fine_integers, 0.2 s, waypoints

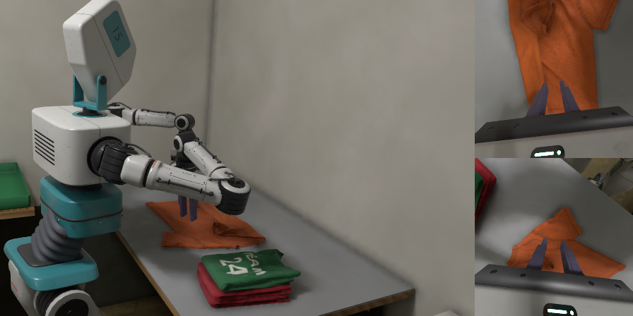R 350 -138 102, 14 7 -99, -21 98 4, 35. L 514 86 97, 6 -19 -98, -99 12 -8, 31. Base. Camera -509 -1384 725, 62 74 -27, 78 -63 8
34972,-13840,10185,-3068,29823,806,3485,51397,8556,9662,20113,-22855,2754,3096,0,0,0

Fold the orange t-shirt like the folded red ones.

34023,-13630,9890,-5329,29744,589,3485,49897,10788,9369,20210,-22953,2249,3096,0,-1,-1
